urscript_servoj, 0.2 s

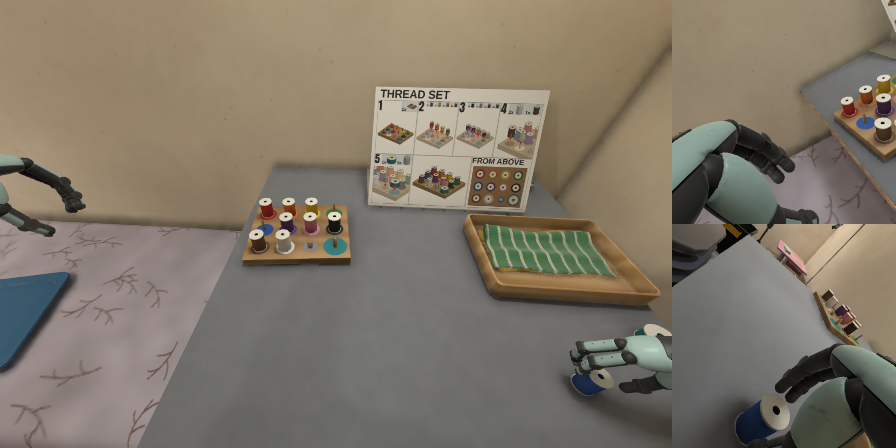R joints 115 130 -125 121 156 -61 -64, 340 -386 44, 0 13 -99, 41 91 12, 45, tips 13 11 104, 18 68 105, 4 69 105. L joints 66 122 -43 115 134 -57 43, 477 366 231, 0 -33 -94, -100 -3 1, 36, tips 13 -15 104, 18 -64 105, 3 -64 105. Torso joints 143. Base. Head 0 28. Camera 222 0 456, 73 0 -68, 0 -100 0
servoj([2.0084, 2.2621, -2.1750, 2.1077, 2.7177, -1.0695, -1.1148]) # right
rq_move(112) # right
set_thumb([0.013, 0.011, 0.104]) # right
set_index([0.018, 0.068, 0.105]) # right
set_middle([0.004, 0.069, 0.105]) # right
servoj([1.1598, 2.1236, -0.7483, 2.0140, 2.3474, -0.9923, 0.7548]) # left
rq_move(140) # left
set_thumb([0.013, -0.015, 0.104]) # left
set_index([0.018, -0.064, 0.105]) # left
set_middle([0.003, -0.064, 0.105]) # left
set_torso([0.143])
set_base([0.000, 0.000, 0.0000])
set_head([-0.0003, 0.4888])

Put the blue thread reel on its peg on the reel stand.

servoj([2.0083, 2.2470, -2.2068, 2.1011, 2.7146, -1.0390, -1.1492]) # right
set_thumb([0.013, 0.010, 0.104]) # right
rq_move(139) # left
set_thumb([0.013, -0.016, 0.105]) # left
set_base([0.000, 0.000, 0.0003])
